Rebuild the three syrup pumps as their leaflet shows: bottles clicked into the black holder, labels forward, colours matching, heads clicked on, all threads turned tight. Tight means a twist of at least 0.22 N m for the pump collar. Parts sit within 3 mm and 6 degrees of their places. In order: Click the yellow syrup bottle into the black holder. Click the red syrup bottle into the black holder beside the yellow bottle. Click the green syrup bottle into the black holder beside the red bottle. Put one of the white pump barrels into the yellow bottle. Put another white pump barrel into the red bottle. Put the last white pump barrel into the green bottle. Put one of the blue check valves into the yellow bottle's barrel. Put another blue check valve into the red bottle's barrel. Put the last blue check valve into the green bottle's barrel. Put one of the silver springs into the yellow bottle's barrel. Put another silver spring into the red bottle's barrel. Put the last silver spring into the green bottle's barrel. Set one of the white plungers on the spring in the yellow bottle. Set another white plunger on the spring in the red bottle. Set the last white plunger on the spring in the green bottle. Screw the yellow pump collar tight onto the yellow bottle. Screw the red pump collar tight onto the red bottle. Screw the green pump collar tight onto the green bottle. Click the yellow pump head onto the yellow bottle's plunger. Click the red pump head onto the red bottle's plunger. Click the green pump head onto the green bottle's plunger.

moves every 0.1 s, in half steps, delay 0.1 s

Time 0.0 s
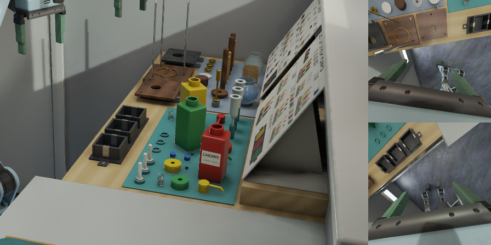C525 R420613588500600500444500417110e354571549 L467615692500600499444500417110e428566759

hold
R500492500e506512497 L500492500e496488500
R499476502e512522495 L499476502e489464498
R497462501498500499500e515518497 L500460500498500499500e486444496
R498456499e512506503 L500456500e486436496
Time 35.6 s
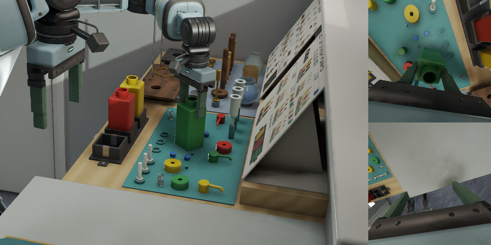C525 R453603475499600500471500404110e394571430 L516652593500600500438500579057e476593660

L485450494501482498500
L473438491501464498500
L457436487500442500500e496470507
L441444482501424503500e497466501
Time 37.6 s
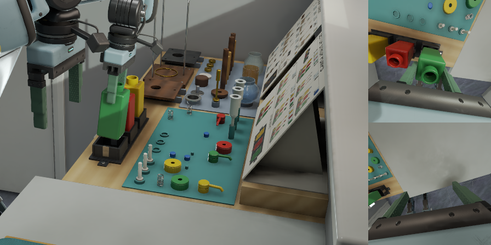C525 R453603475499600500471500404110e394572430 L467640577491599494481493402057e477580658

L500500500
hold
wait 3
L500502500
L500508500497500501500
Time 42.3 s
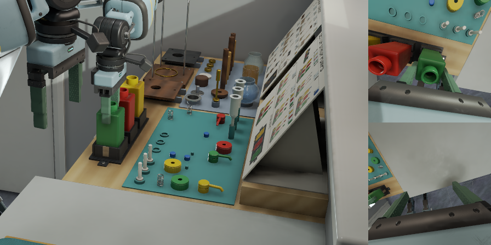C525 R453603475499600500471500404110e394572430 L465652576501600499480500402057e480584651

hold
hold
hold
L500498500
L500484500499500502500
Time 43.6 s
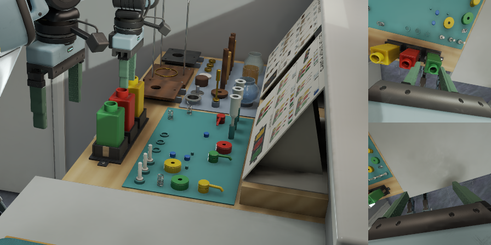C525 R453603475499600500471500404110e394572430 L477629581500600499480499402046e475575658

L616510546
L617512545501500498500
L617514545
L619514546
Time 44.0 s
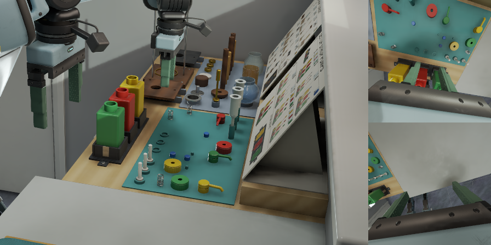C525 R453603475499600500471500404110e394572430 L502631591499600499480499402046e474578663

L619514546e511506485
L618514543
L617512542
L605518538
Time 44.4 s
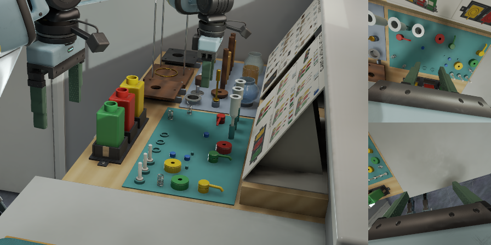C525 R453603475499600500471500404110e394572430 L530634602499600499480499402046e477582658

L589522533
L562522524
L537518512
L517510503
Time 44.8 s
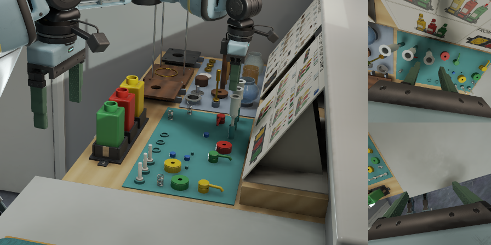C525 R453603475499600500471500404110e394572430 L543638607499600499480499402046e480584651

L504504500
hold
hold
hold
hold
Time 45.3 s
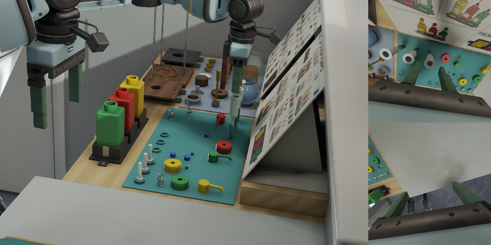C525 R453603475499600500471500404110e394572430 L545639608500600499480499402046e480585650

L500510500
L500520500
L500528500
L501528498
L501522498e501502498
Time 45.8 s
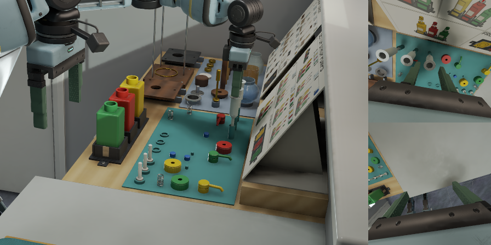C525 R453603475499600500471500404110e394572430 L545643608500600499480499402046e480588650

L500516500500500500475
hold
L500502500
hold
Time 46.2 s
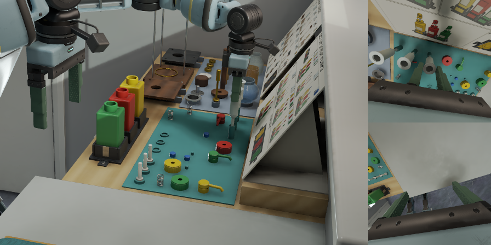C525 R453603475499600500471500404110e394572430 L545646607500600499480499402031e480588650

L500498500
L500486500
L500466500
L498438499
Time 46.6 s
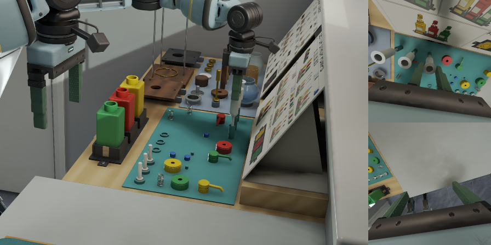C525 R453603475499600500471500404110e394572430 L545643607500600499480499402031e480586650

L495418501
L479410504
Re498500499 L460416509e482458531
L434430515e470464556
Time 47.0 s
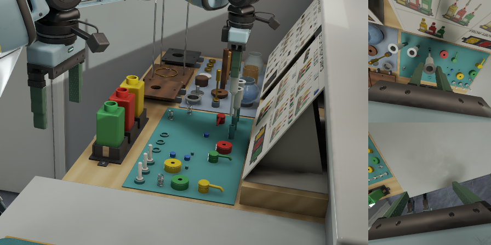C525 R453603475499600500471500404110e394572430 L542627608500600499480499402031e479581651

L410446520e464478571
L398456525e459486576
L394460524e453488574
L392458523
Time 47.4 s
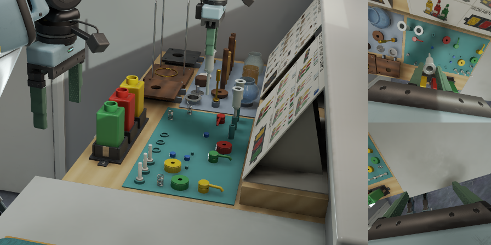C525 R453603475499600500471500404110e394572430 L523615612501600500480500402031e471575666

L390462522
L392460523
L391462525
L392462523
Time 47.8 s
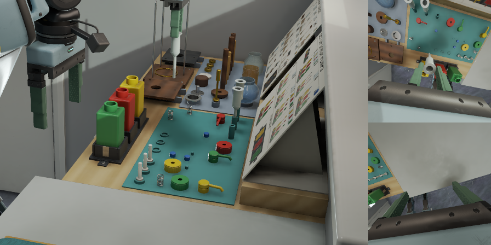C525 R453603475499600500471500404110e394572430 L499606617501600499480500402031e461574679

L395466523e455498541
L410488520e462504534
L427516515e468512528
L456556509
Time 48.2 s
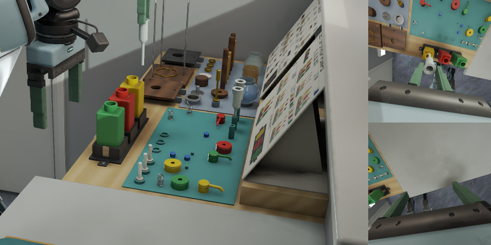C525 R453603475499600500471500404110e394572430 L479602622501600500480500402031e452575688

L477586503
L492600502
L497594501500500500500
L498570499
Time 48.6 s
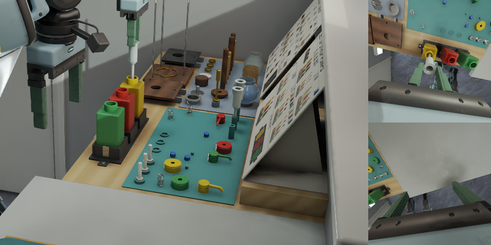C525 R453603475499600500471500404110e394572430 L474620623500600500481500402031e448582693

L500544500
L500520500
hold
hold
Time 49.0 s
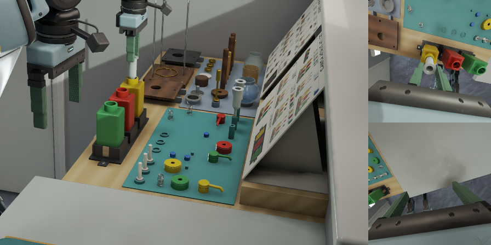C525 R453603475499600500471500404110e394572430 L474628623500600500481500402031e447586694

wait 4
L500502500
L502506501
L501510503
L499510502
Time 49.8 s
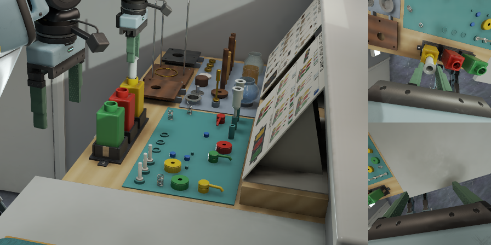C525 R453603475499600500471500404110e394572430 L474629623500600500481500402031e447586694

L500510500
L500510500
L500512500
L500512500
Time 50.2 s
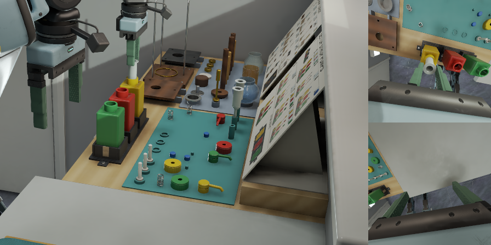C525 R453603475499600500471500404110e394572430 L474632623500600500481500402031e446587695

L500510500
L498510499
L500510500
L500510500
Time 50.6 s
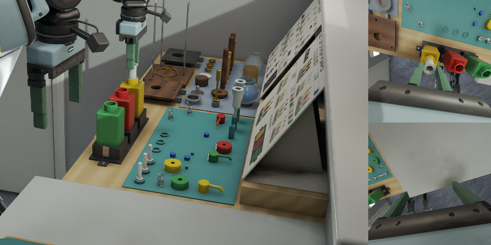C525 R453603475499600500471500404110e394572430 L474634623500600500481500402031e446587695

L500510500
L500510500
L500510500
L500510500
